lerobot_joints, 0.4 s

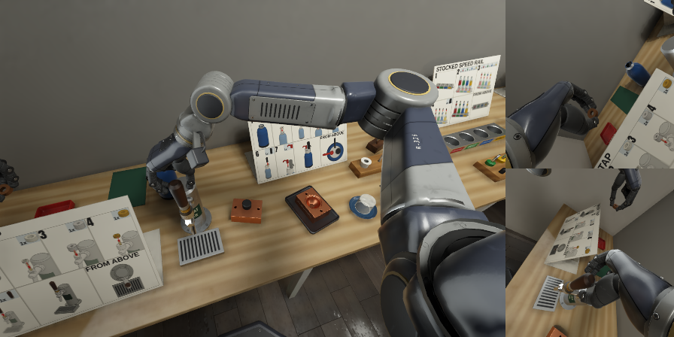R joints 23 95 -87 91 103 -57 -12, 451 52 319, 0 -1 -100, 20 98 -1, 38, tips 15 20 125, 24 73 125, 7 73 125, -10 40 66, -21 39 59. L joints 68 55 -38 109 59 -89 -19, 493 363 378, 32 12 -94, -89 39 -25, 14, tips 15 -31 125, 24 -60 125, 6 -60 126, -10 -43 56, -22 -42 51. Torso joints 667. Base. Head -17 49. Camera 109 -23 726, 63 -20 -75, -30 -95 0
{"right_j1.pos": 23.3, "right_j2.pos": 95.5, "right_j3.pos": -87.0, "right_j4.pos": 91.2, "right_j5.pos": 102.7, "right_j6.pos": -57.1, "right_j7.pos": -12.0, "right_grip.pos": 40, "right_thumb_x.pos": 15.3, "right_thumb_y.pos": 19.9, "right_thumb_z.pos": 124.6, "right_index_x.pos": 24.3, "right_index_y.pos": 72.8, "right_index_z.pos": 125.2, "right_middle_x.pos": 6.7, "right_middle_y.pos": 72.9, "right_middle_z.pos": 125.4, "right_ring_x.pos": -9.6, "right_ring_y.pos": 40.3, "right_ring_z.pos": 65.8, "right_little_x.pos": -21.1, "right_little_y.pos": 39.0, "right_little_z.pos": 59.5, "left_j1.pos": 67.7, "left_j2.pos": 55.2, "left_j3.pos": -38.4, "left_j4.pos": 109.1, "left_j5.pos": 59.1, "left_j6.pos": -89.5, "left_j7.pos": -18.6, "left_grip.pos": 15, "left_thumb_x.pos": 15.5, "left_thumb_y.pos": -30.6, "left_thumb_z.pos": 124.6, "left_index_x.pos": 23.6, "left_index_y.pos": -60.2, "left_index_z.pos": 125.2, "left_middle_x.pos": 5.9, "left_middle_y.pos": -59.7, "left_middle_z.pos": 125.6, "left_ring_x.pos": -10.5, "left_ring_y.pos": -43.0, "left_ring_z.pos": 55.6, "left_little_x.pos": -22.1, "left_little_y.pos": -42.1, "left_little_z.pos": 51.2, "t1.pos": 667.5, "forward.pos": 0.0, "left.pos": 0.0, "turn_left.pos": 0.0, "pan.pos": -17.3, "tilt.pos": 48.7}

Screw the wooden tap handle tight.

{"right_j1.pos": 10.7, "right_j2.pos": 89.3, "right_j3.pos": -79.9, "right_j4.pos": 66.4, "right_j5.pos": 119.2, "right_j6.pos": -85.6, "right_j7.pos": -68.0, "right_grip.pos": 40, "right_thumb_x.pos": 15.5, "right_thumb_y.pos": 19.5, "right_thumb_z.pos": 123.8, "right_index_x.pos": 24.3, "right_index_y.pos": 72.9, "right_index_z.pos": 125.2, "right_middle_x.pos": 6.7, "right_middle_y.pos": 72.9, "right_middle_z.pos": 125.4, "right_ring_x.pos": -9.6, "right_ring_y.pos": 40.4, "right_ring_z.pos": 66.0, "right_little_x.pos": -20.9, "right_little_y.pos": 39.0, "right_little_z.pos": 59.5, "left_j1.pos": 67.8, "left_j2.pos": 55.3, "left_j3.pos": -38.3, "left_j4.pos": 109.1, "left_j5.pos": 59.2, "left_j6.pos": -89.6, "left_j7.pos": -18.5, "left_grip.pos": 0, "left_thumb_x.pos": 16.1, "left_thumb_y.pos": -40.8, "left_thumb_z.pos": 121.3, "left_index_x.pos": 22.4, "left_index_y.pos": -53.7, "left_index_z.pos": 123.2, "left_middle_x.pos": 6.4, "left_middle_y.pos": -56.9, "left_middle_z.pos": 124.2, "left_ring_x.pos": -10.7, "left_ring_y.pos": -43.3, "left_ring_z.pos": 55.3, "left_little_x.pos": -21.4, "left_little_y.pos": -41.2, "left_little_z.pos": 51.9, "t1.pos": 666.4, "forward.pos": 0.2, "left.pos": 0.1, "turn_left.pos": 0.0, "pan.pos": -17.2, "tilt.pos": 48.6}
